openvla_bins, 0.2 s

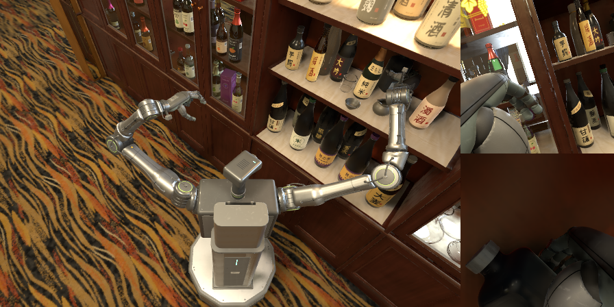R 784 -381 1251, -4 -63 78, 100 -1 4, 75, tips 18 10 148, 25 102 149, 5 104 149, -15 104 145, -32 99 130. L -160 -214 1319, 59 31 75, -48 88 0, 78, tips 18 -8 148, 28 -103 149, 8 -103 149, -12 -48 79, -26 -47 71. Camera 2110, 3 -62 -79

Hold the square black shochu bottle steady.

127 129 124 128 129 129 134 128 128 128 128 128 128 128 128 128 129 129 128 128 128 128 128 128 128 128 128 128 173 128 128 128 128 128 128 128 128 128 128 128 128 128 128 128
